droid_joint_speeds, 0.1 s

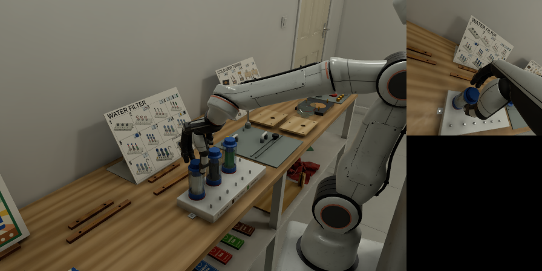R joints 2 -18 129 -44 48 42, 508 -76 953, 1 0 -100, 80 -60 1, 64, tips 21 24 177, 34 109 178, 9 110 178, -14 57 94, -30 56 84. Torso joints 386. Base. Camera 121 780 1517, 35 -83 -44, -92 -39 0

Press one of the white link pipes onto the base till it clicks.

[0.00, -0.10, -0.17, 0.06, 0.28, -0.28, 0.53, 0.000, 0.000, 0.000, 0.000, 0.000, 0.000, 0.000, 0.000, 0.000, 0.000, 0.000, 0.000, 0.000, 0.000, 0.000, 0.000, 0.000, 0.000, 0.00]
